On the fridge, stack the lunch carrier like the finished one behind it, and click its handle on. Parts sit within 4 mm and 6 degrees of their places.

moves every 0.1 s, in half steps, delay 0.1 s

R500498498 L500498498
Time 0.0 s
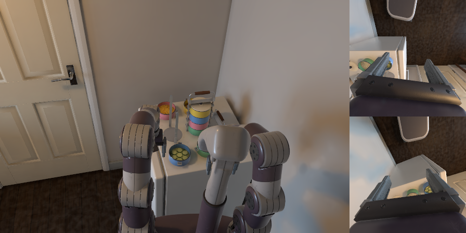C544 R554754439500600500400500494094e568653385 L483745450500600499400500495094e478654390

B500501499
B499503496
B497506491
B496510486
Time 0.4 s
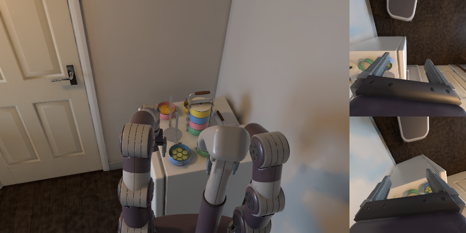C544 R555754438500600500400500495094e568653385 L483745450500600499400500495094e478654390

B495514482
B493517478
B492520473
B491523469
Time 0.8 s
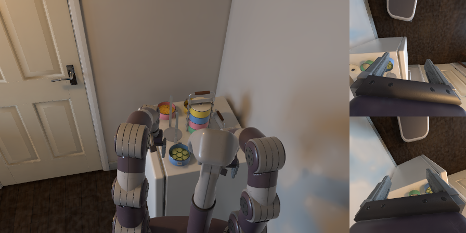C544 R553754434500600500400500500094e564653380 L483745450500600499400500501094e474654390

B490527465
B489530461
B488532457
B487535453
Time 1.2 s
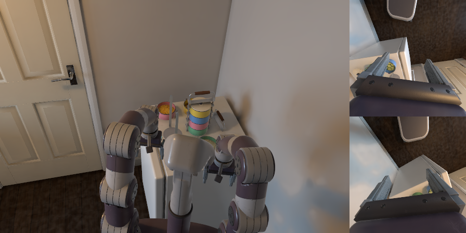C544 R550754426500600500401500510094e555653372 L482745449500600499401500511094e467654390

B487538450
B486541446
B485544442
B484547439
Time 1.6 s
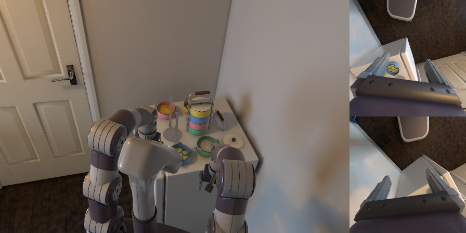C544 R544754414500600500404500527094e541653361 L480745448500600499404500528094e457654393

B483549435
B482552432
B482553430
B481556427
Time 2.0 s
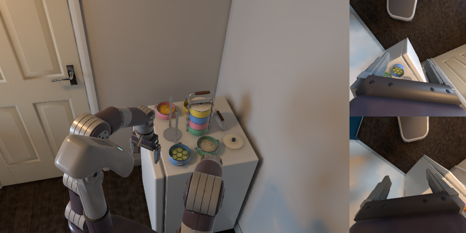C544 R535754403500600500410500543094e521653350 L477745447500600499410500544094e444654397

B481558424
B481559422
B480561420
B479563418
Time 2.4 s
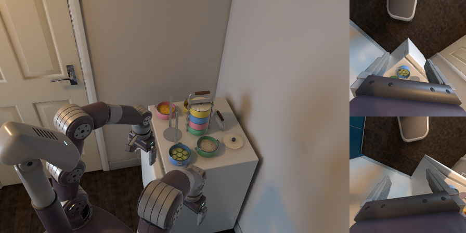C544 R519754390500600500423500564094e495653343 L474745447500600500424500565094e431654406

B479564417
B480564416
B479565415
B479566413
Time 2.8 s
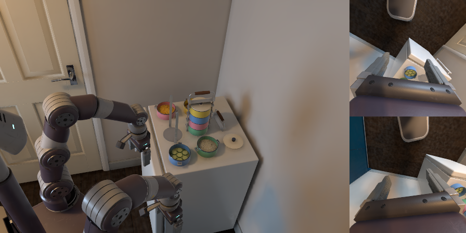C544 R499754382500600500442500581094e466653342 L471744448500600500442500582094e419654419

B479567412
B479568411
B478568412
B478568411
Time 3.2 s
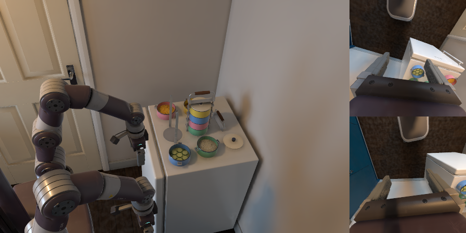C544 R478754378500600500465500594094e435653348 L468744450499600500466500594094e411654435

B478567412
B478568412
B479567412
B479566413
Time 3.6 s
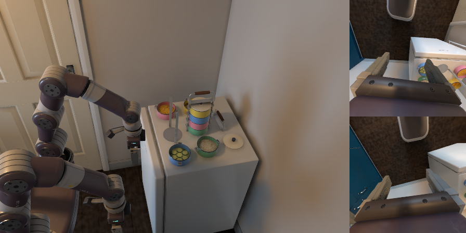C544 R457754380500600500491500600094e407653363 L465744452499600500491500600094e406654453

B479566413
B479564416
B480563417
B480562419
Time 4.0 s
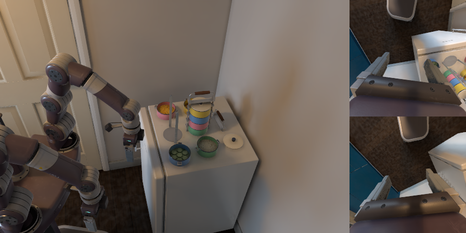C544 R439754387500600500513500599094e385653384 L464744455499600500514500599094e406654471

B480562420
B480560422
B481557425
B482555428
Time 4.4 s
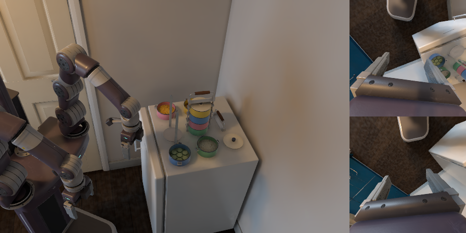C544 R423754397500600500536500593094e369653407 L463745458499600500537500593094e411654487

B482553430
B483551433
B484548437
B484546439
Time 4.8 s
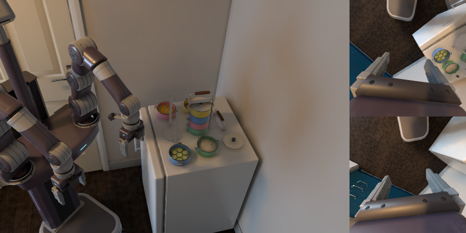C544 R410754411500600500557500582094e361653431 L463745461499600500558500582094e418654500

B484543443
B485541446
B487538450
B488535453
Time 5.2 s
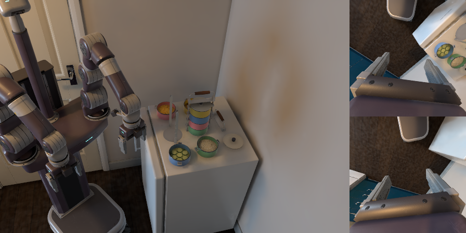C544 R404754422500600500569500573094e357653451 L463745463499600500569500572094e426654509

B488532457
B489529462
B490526466
B492523470
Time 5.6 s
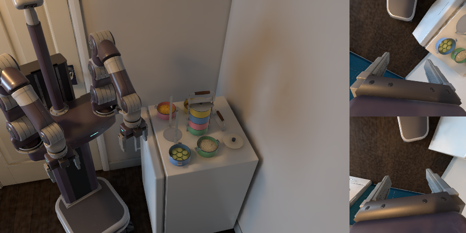C544 R399754432500600500578500562094e357653467 L464745464499600500579500562094e433654515

B493519474
B494516479
B495513483
B496509487
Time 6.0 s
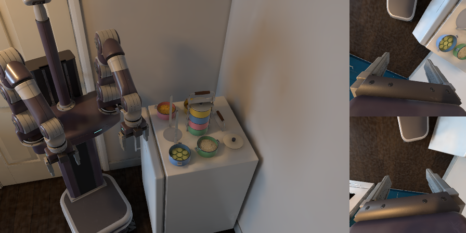C544 R397754438500600500583500556094e358653476 L465745465499600500583500556094e437654518

B497506492
B499503496
hold
hold
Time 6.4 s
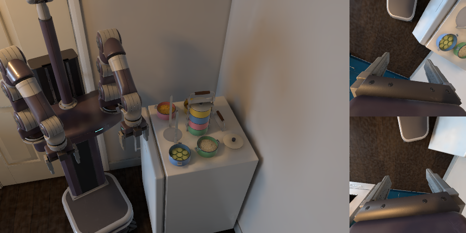C544 R397754440500600500584500554094e359653479 L464745465499600500584500554094e439654520

hold
hold
hold
L517508512500498500460
